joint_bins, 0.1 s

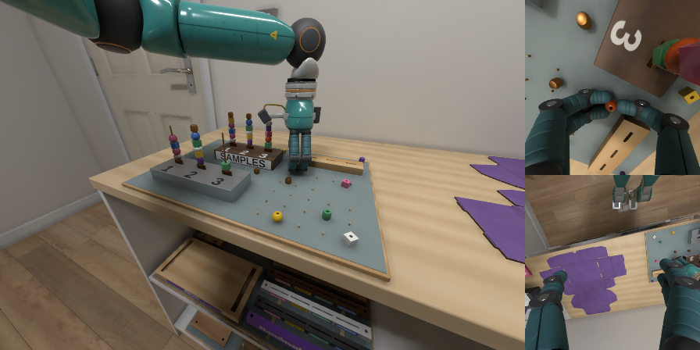R joints 134 73 -66 108 128 -110 -16, 371 -172 387, 0 0 -100, 0 100 0, 126, tips 0 -75 146, 12 74 147, -12 74 147. L joints 83 57 -65 91 -96 85 85, 523 192 9, -5 -4 -100, 84 54 -6, 6, tips 0 13 129, 12 -10 131, -12 -11 131. Torso joints 430. Base. Head 34 29. Camera 178 51 191, 73 49 -48, 56 -83 0

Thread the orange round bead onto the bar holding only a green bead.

128 128 128 128 128 128 128 255 128 128 128 128 128 128 128 128 128 128 128 128 128 128 128 128 6 128 128 128 128 128 128 128 128 128 128 128 128 128 128 128
